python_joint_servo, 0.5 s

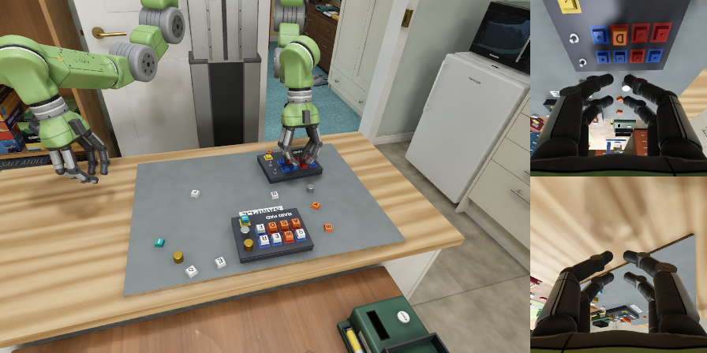R joints 30 1 55 57 135 148 -57, 506 -370 96, 11 22 -97, -89 46 0, 13, tips 18 -15 147, 18 14 146, -18 15 147, -18 -16 147. L joints -11 -22 56 83 131 125 60, 500 135 83, 30 3 -95, -8 100 0, 14, tips 18 15 147, 18 -15 146, -18 -15 146, -18 15 147. Torso joints 741. Base. Camera 1118 -107 546, -76 18 -63, 20 98 4
right.servo_j([0.516, 0.020, 0.961, 0.989, 2.350, 2.591, -0.996])
right.gripper.move(0.013)
right.move_thumb(0.018, -0.015, 0.147)
right.move_index(0.018, 0.014, 0.146)
right.move_middle(-0.018, 0.015, 0.147)
right.move_ring(-0.018, -0.016, 0.147)
left.servo_j([-0.198, -0.377, 0.979, 1.453, 2.285, 2.187, 1.050])
left.gripper.move(0.014)
left.move_thumb(0.018, 0.015, 0.147)
left.move_index(0.018, -0.015, 0.146)
left.move_middle(-0.018, -0.015, 0.146)
left.move_ring(-0.018, 0.015, 0.147)
torso.move(0.741)
base.move(0.000, 0.000, 0.000)

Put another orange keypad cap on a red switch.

right.servo_j([0.518, 0.016, 0.965, 0.990, 2.349, 2.594, -0.999])
right.gripper.move(0.014)
right.move_index(0.018, 0.015, 0.147)
right.move_middle(-0.018, 0.015, 0.146)
left.servo_j([-0.090, 0.200, 0.743, 0.959, 2.463, 2.032, 0.887])
left.move_index(0.018, -0.015, 0.147)
